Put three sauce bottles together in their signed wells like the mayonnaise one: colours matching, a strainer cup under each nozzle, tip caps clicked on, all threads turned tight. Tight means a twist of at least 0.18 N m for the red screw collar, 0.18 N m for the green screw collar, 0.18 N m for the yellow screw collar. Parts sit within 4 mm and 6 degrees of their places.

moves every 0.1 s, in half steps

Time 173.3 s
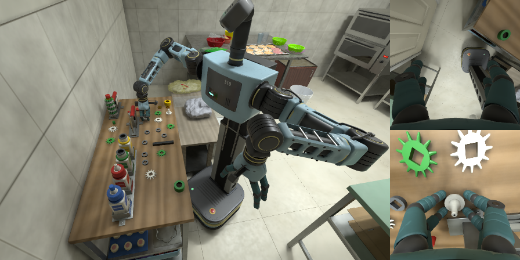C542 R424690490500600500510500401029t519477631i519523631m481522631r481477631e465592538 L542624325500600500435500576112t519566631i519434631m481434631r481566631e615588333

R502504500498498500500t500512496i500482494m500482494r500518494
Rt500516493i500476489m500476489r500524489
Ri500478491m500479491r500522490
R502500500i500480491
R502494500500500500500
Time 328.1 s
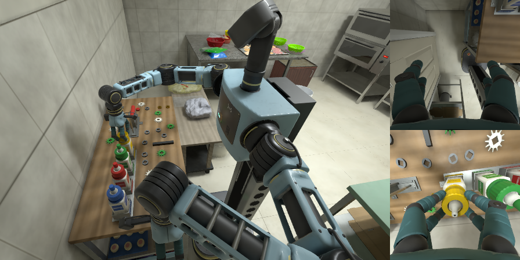C542 R418654407500600500497500400030t519477631i519524631m481525631r481476631e469601465 L489624289500600500482500598112t519566631i519434631m481434631r481566631e557588259

R503500504500644500500e497504494
R503500504500644500500
R503500504500644500500
R503500504500644500500
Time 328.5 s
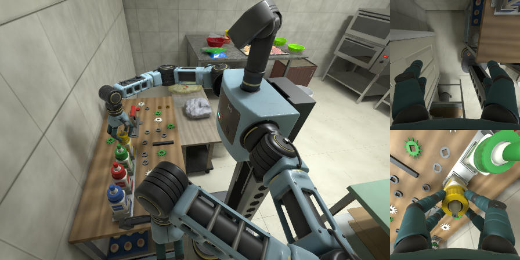C542 R418654408500600500426500432030t519477631i519524631m481525631r481476631e469602465 L489624288500600500482500598112t519566631i519434631m481434631r481566631e557588259

R500500502500644500500e499504494
R502500502500644500500
R502500502500644500500
R502500502500646500500
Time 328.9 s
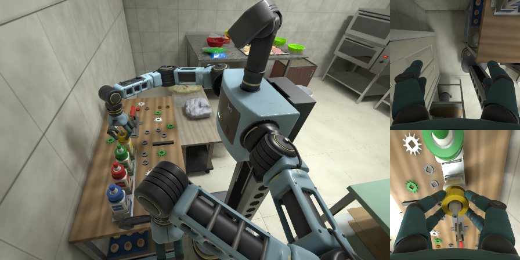C542 R418654407500600500400500505030t519477631i519524631m481525631r481476631e469603465 L489624289500600500482500598112t519566631i519434631m481434631r481566631e557588259

R502500502500646500500
R503500504500644500500e499506496
R503500504500644500500
R503500504500644500500
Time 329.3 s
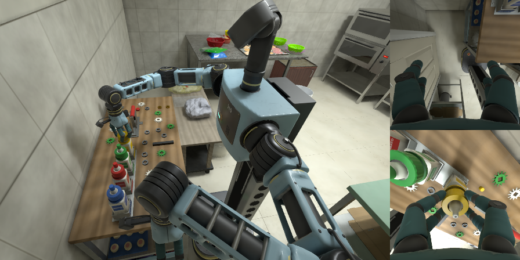C542 R418654408500600500427500568030t519477631i519524631m481524631r481476631e470604464 L489624289500600500482500598112t519566631i519434631m481434631r481566631e557588259

R503500504500644500500
R502500502500644500500e499506494
R502500502500640500500
R502500502500622500500
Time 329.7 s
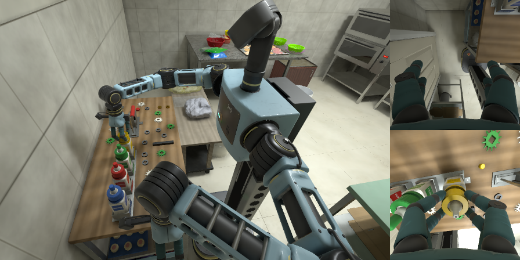C542 R418655408500600500506500600030t519477631i519524631m481525631r481476631e470606464 L489624289500600500482500598112t519566631i519434631m481434631r481566631e557588259

R502500502500598500500
R502500502500562500500
hold
R502500502500512500500t499507498i501490497m501487496r501512496
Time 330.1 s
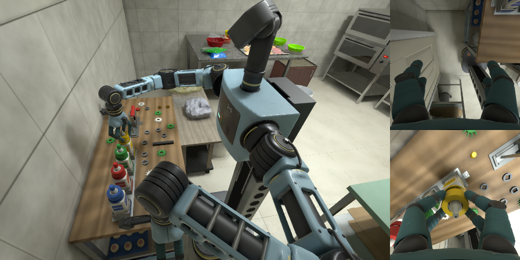C542 R418655408500600500539500592030t519477631i519524631m481524631r481476631e470607464 L489624289500600500482500598112t519566631i519434631m481434631r481566631e557588259

Rt499505498i501492498m501489497r501510497
Ri501492498m501489497r501510497
Ri501492498m501489497r501510497
Rt500503500i500496499m500494499r500505499
Rt500501500i500501500m500501500r500501500
R502498502500498500500t500498500i500502500m500502500r500498500
Rt500496500i500504500m500504500r500496500
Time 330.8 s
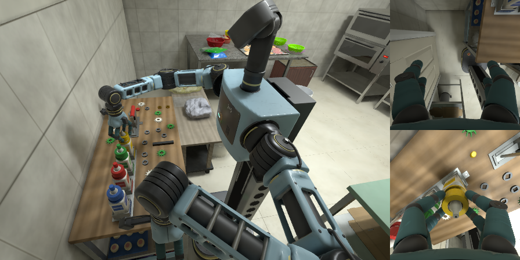C542 R418655408500600500540500592035t518475631i519526631m481527631r481474631e470607464 L489624289500600500482500598112t519566631i519434631m481434631r481566631e557588259

R503500504500488500500
R503500504500468500500t500498500
R502500502500438500500i500501500m500501500
R502498502498406500500e498492500
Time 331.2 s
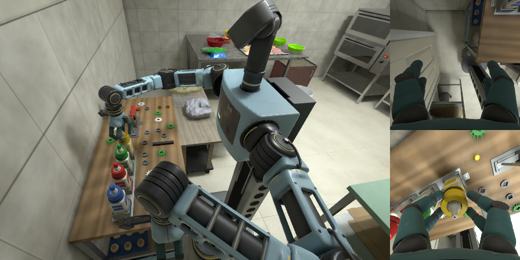C542 R418655408500600500520500598040t518472631i519529631m481529631r481471631e470607464 L489624289500600500482500598112t519566631i519434631m481434631r481566631e557588259

R502498502498382500500
R502498502498368500500r500501500
R502498502500362500500
R502498502500360502500e498486502
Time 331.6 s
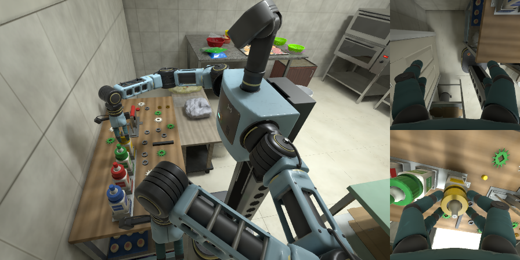C542 R418655407500600500451500587040t518472631i519529631m481529631r481471631e470605464 L489624289500600500482500598112t519566631i519434631m481434631r481566631e557588259

R500498502500358502500
R501498504498358500500
R503500504500358500500t500499500
R503500504500360500500
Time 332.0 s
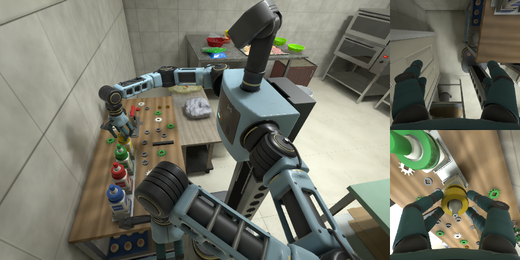C542 R418655408500600500404500527040t518472631i519529631m481529631r481472631e469604465 L489624289500600500482500598112t519566631i519434631m481434631r481566631e557588259

R502498502500360500500
R502498502500360500500r500499500e498486500
R502498502500358500500
R502500502500358500500
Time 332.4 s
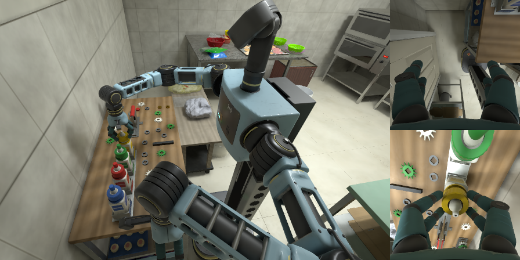C542 R418655408500600500412500452041t518471631i519529631m481529631r481471631e469602465 L489624289500600500482500598112t519566631i519434631m481434631r481566631e557588259

R502498502500358500500
R500498502500360500500
R500498502500360500500
R502500502500360500500
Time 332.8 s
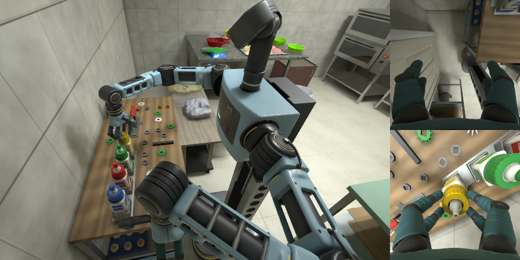C542 R418654408500600500471500404041t518471631i519529631m481529631r481471631e469602465 L489624289500600500482500598112t519566631i519434631m481434631r481566631e557588259

R502500502500358500500e497492496
R502500502500358500500
R502498502500358500500
R502498502500358500500t500499500
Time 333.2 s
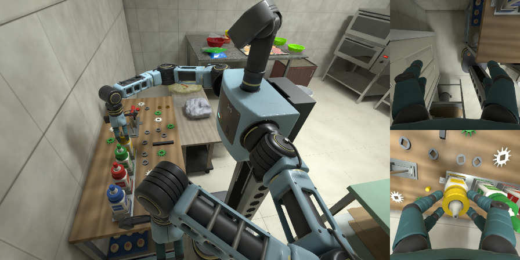C542 R418655408500600500538500407041t518471631i519529631m481529631r481471631e469601465 L489624289500600500482500598112t519566631i519434631m481434631r481566631e557588259

R502498502500360500500
R502498502500360500500e497490496
R502498502500360500500
R502498502500358500500
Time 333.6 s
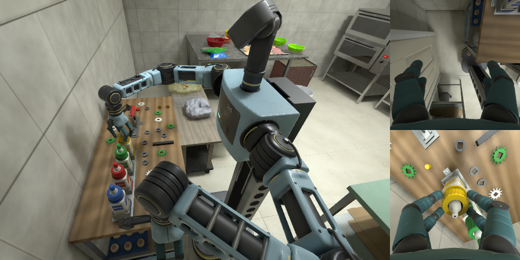C542 R418654408500600500595500469042t518471631i519529631m481529631r481471631e469600465 L489624289500600500482500598112t519566631i519434631m481434631r481566631e557588259

R502498502498358500500
R502500502498358500500
R502500502498370500500
R502500502500392502500e497494496
